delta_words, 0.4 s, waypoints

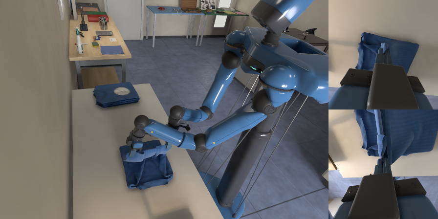R 111 888 836, -11 98 -19, -35 14 93, 5. L -90 889 761, -22 97 -6, -34 -1 94, 5. Base. Camera 1061, 6 60 80, 99 -10 0

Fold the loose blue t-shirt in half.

R left 1 away 3 tipaway 0 close 3 L left 1 away 3 close 3 B500500500
